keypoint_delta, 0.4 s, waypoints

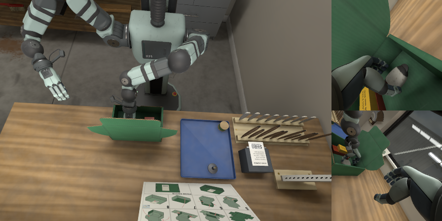R -382 655 361, 24 91 -35, 48 -42 -77, 46, tips 13 10 104, 17 69 105, 4 68 106, -10 69 102. L -128 830 273, 0 100 0, 1 0 100, 59, tips 13 -2 104, 17 -74 105, 4 -74 105, -11 -74 102. Base. Camera 1687, 7 91 41, 100 -7 0

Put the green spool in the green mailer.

R500500500498502504502498497t500500500i501499501m500500500r500500500 L500416500500499496500499505t500498500i500500500m500500500r500500500 B500500500
